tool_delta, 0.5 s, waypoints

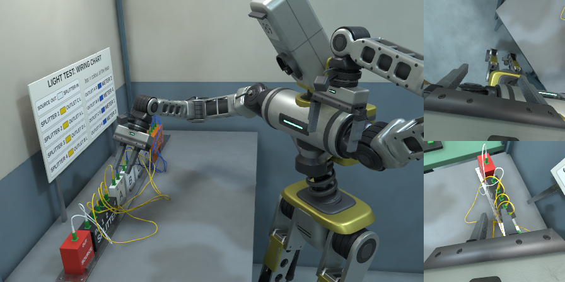R -289 531 1063, -35 80 -49, -92 -21 32, 30. L 258 339 809, -10 100 0, -50 -5 86, 110. Base. Camera 726, -1 39 92, 100 3 0

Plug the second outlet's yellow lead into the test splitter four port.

R534391536475494513500 L500500500 B500500500
